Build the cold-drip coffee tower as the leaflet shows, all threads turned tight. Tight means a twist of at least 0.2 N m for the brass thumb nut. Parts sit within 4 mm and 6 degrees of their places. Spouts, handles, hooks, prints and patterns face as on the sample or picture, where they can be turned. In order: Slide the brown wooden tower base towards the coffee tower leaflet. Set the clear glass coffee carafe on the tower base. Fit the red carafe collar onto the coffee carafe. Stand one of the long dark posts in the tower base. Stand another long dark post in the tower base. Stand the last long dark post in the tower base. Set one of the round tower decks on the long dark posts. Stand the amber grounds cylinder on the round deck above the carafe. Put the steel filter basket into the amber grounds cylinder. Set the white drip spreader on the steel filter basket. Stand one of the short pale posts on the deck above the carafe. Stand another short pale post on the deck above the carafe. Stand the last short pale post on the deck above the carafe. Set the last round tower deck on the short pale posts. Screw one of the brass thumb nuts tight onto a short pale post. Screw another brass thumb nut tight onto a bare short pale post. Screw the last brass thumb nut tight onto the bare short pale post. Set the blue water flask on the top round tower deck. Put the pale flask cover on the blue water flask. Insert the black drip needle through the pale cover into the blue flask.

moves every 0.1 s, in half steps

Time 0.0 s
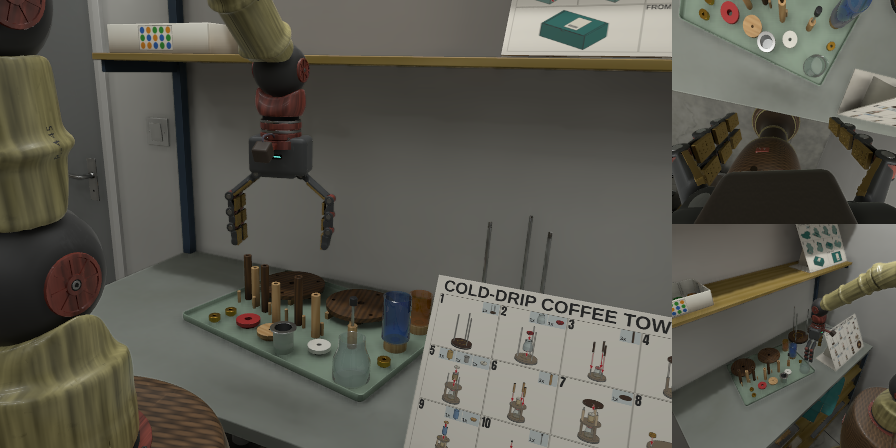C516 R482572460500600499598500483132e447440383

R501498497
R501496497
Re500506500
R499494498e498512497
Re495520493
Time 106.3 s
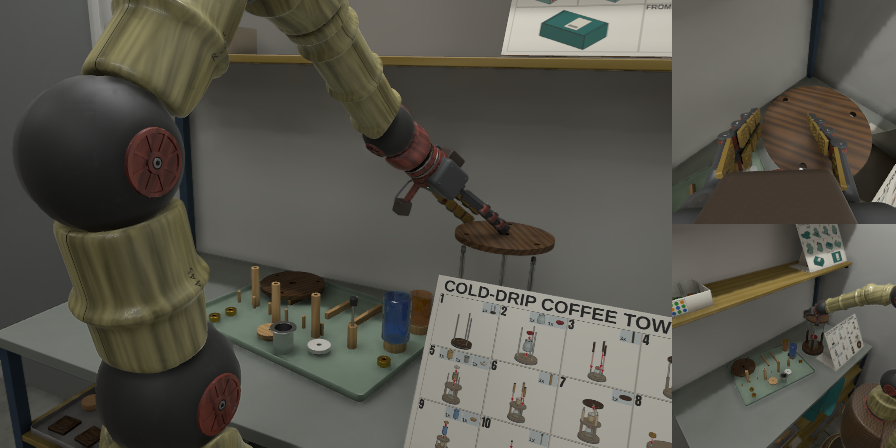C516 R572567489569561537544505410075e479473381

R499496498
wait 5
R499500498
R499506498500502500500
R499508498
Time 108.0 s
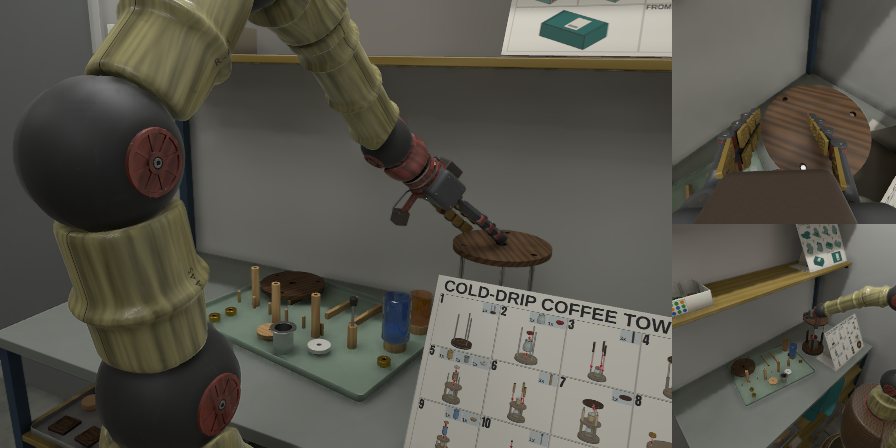C516 R571572489570562537543505410075e480475383

R501498497e503500508
R498504497e504502509
R498510497e504504509
R499512498e505506511
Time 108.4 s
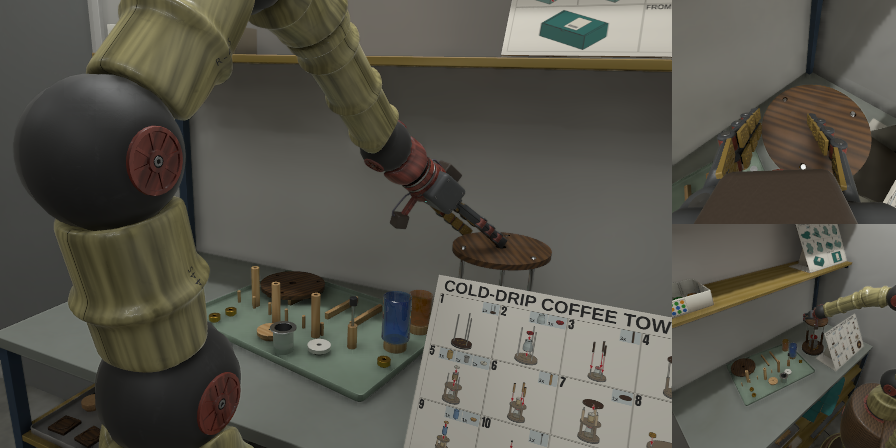C516 R571574489570562537543506410075e480475384

R499506498e504504509
Re503502508
hold
hold
R499508496
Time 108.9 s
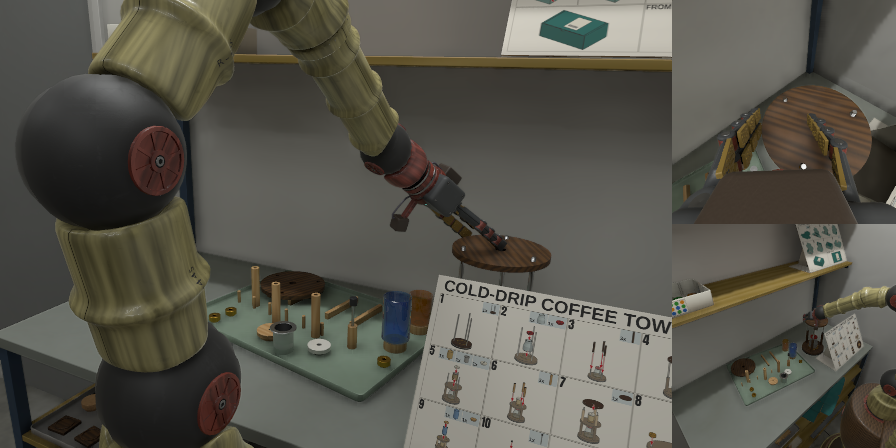C516 R571574489570562537543506410075e480476384

R501522497
R499538498
R500546500
R500552500500500500500
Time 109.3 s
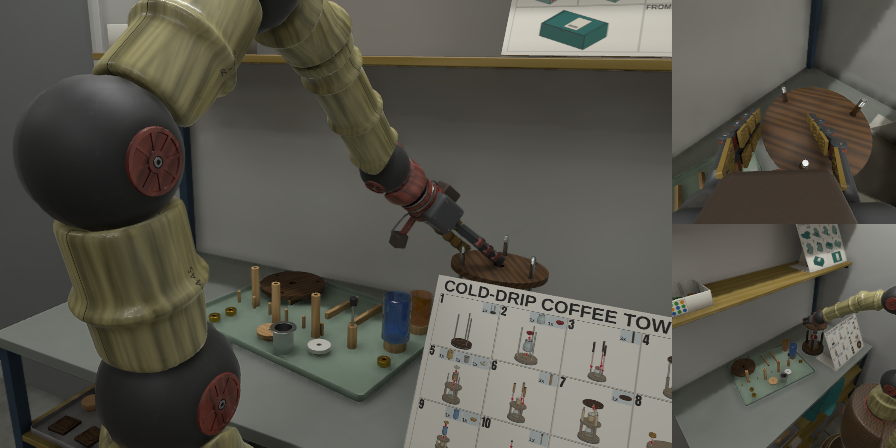C516 R571584489570562536542505410075e482479387

R501552497
R502550499500500500500
R500572500499500506500
R503564501
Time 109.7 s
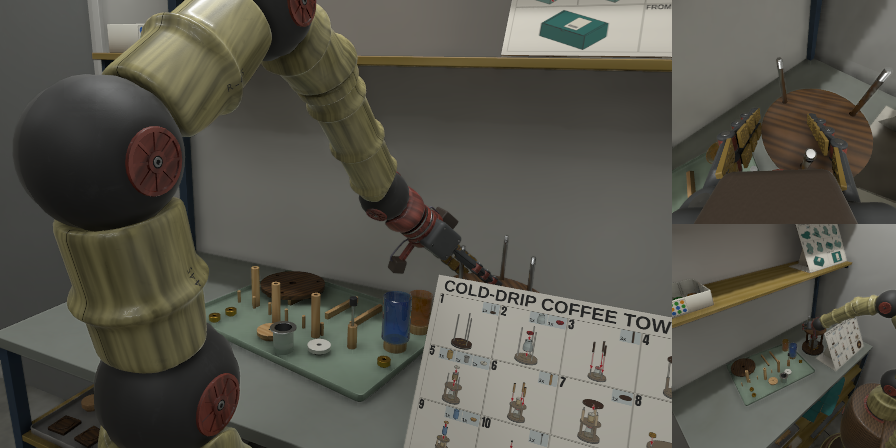C516 R571595489569563535541505409075e484485391

R502544499
R502540499
R500528500
R500516500
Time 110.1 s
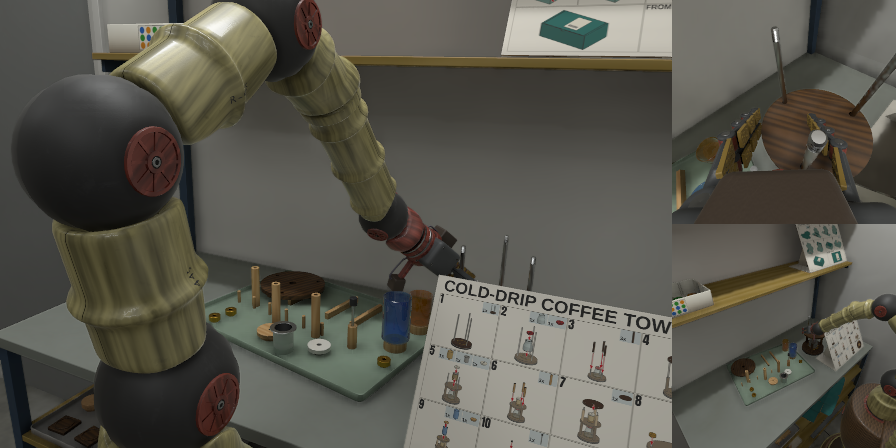C516 R571603489569563536542506409075e486490394

R502510499
hold
hold
hold
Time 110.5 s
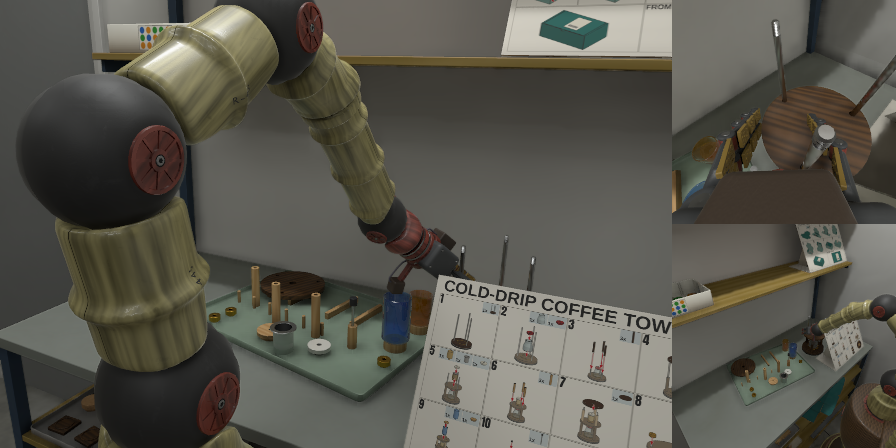C516 R571604489570563535541504409075e486491395

R500498500503500501500e502502503
R500500500504500495500e502508506
hold
R499498498504498495500
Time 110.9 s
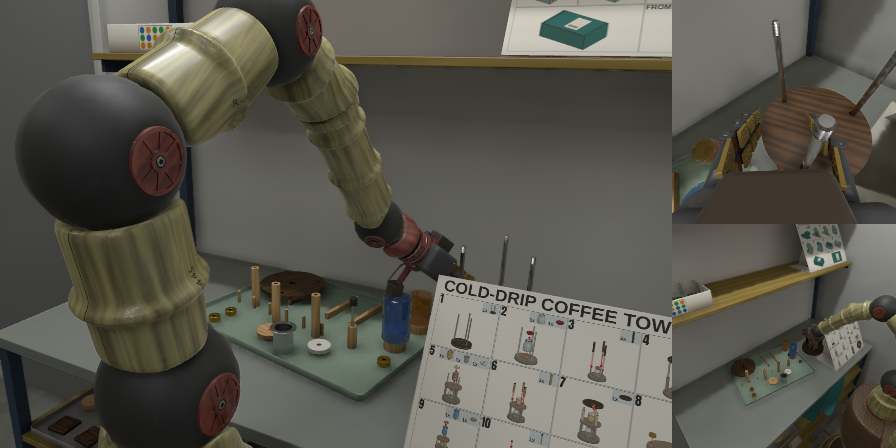C516 R571604489572560535541504409075e486492395

hold
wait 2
R500500500501500502510
R500500500501498502507
hold
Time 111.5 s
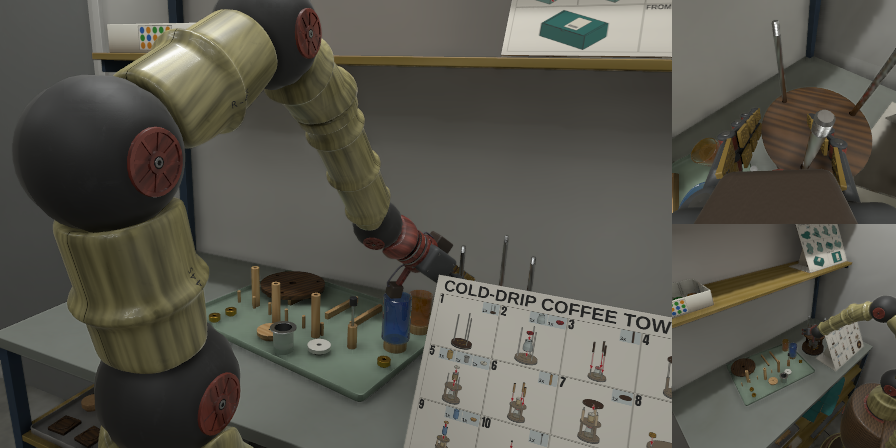C516 R571604489572559536541504409075e485492395

hold
hold
R501496497
R499494496500500500500
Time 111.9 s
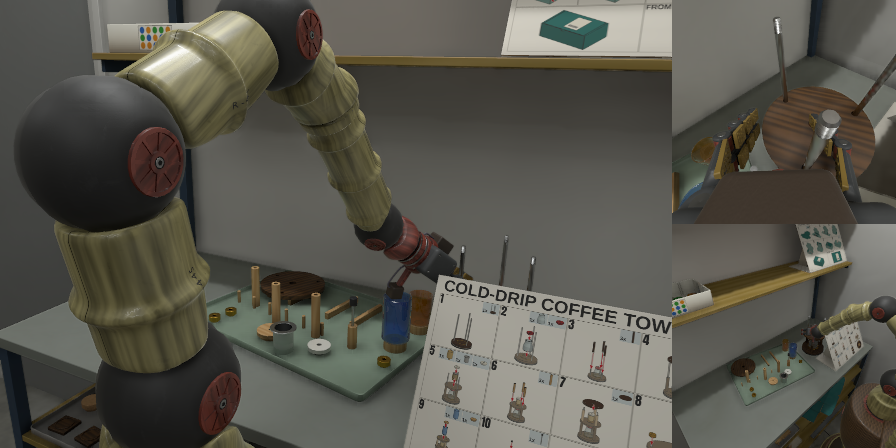C516 R571605489572559536542505409082e485492395

hold
hold
hold
R501482497
R501464497
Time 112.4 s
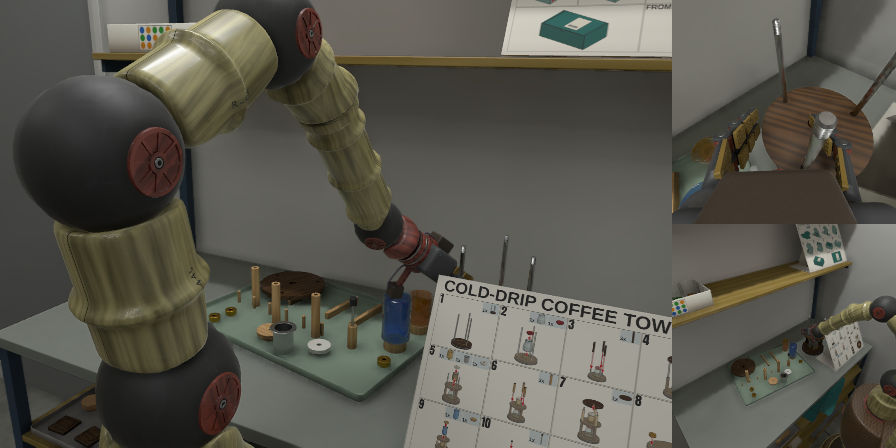C516 R571604489572560536542504409082e485492394

R501436497499500503500
R499420496497498507500
R501416497495496511500
R503430501492496513500
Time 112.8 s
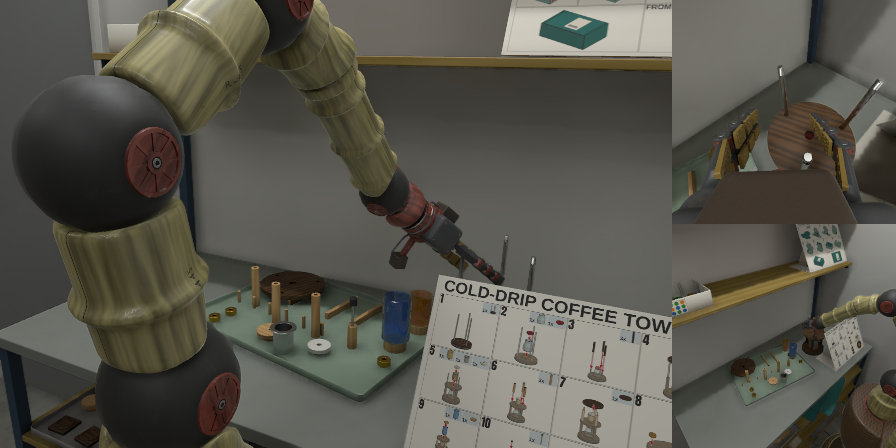C516 R572589489569563536543505410082e483482389

R503452512492496513500
R502472528492496510500
R488490554490496514500
R474500576488494518500
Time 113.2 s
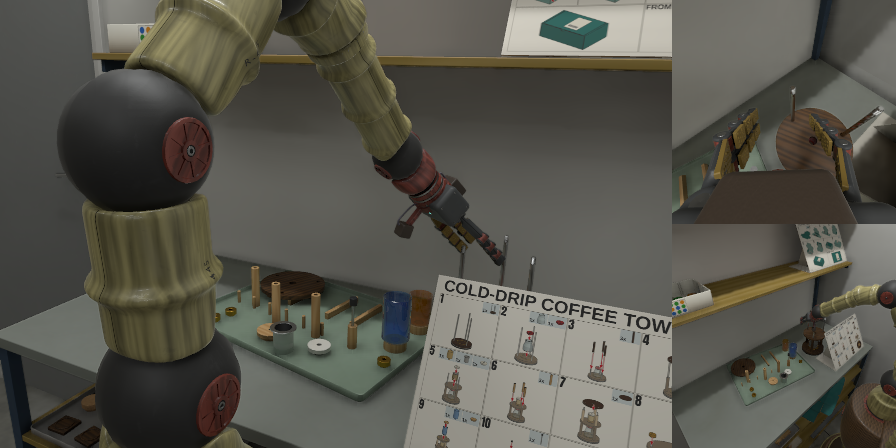C516 R572583495562571534545503411082e486476394

R460516590486492519500
R452532593486492519500
R447546585486492522500
R444556577488492521500
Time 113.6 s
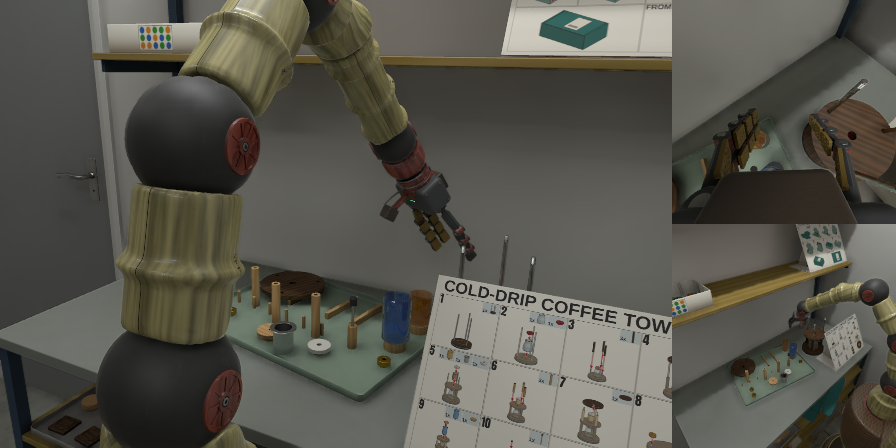C516 R563590514549582528549500413082e490479410

R446562566493494515500
R452562554496496508500
R461554542
R472544529
